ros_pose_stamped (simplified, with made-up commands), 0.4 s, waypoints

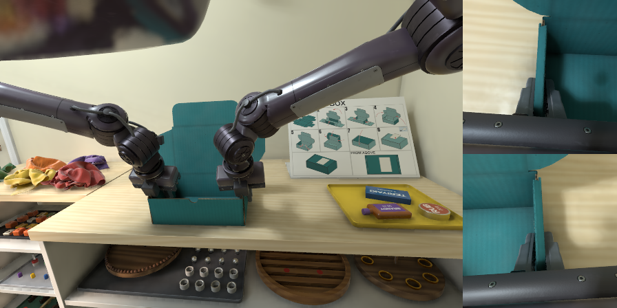R 481 -108 34, 55 -4 -84, 3 -100 8, 11. L 477 119 34, 55 6 -83, 0 -100 -8, 12. Base. Camera -59 -157 304, 95 14 -26, 13 -99 -5
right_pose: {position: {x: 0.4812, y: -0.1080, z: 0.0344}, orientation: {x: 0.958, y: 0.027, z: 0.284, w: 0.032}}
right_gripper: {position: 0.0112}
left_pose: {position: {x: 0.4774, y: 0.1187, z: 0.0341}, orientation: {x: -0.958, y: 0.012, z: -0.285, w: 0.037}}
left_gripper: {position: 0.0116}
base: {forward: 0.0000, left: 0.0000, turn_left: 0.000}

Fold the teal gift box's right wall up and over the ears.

right_pose: {position: {x: 0.4802, y: -0.1102, z: 0.0215}, orientation: {x: 0.954, y: 0.031, z: 0.286, w: 0.081}}
right_gripper: {position: 0.0127}
left_pose: {position: {x: 0.4764, y: 0.1206, z: 0.0219}, orientation: {x: -0.956, y: 0.017, z: -0.282, w: 0.084}}
left_gripper: {position: 0.0138}
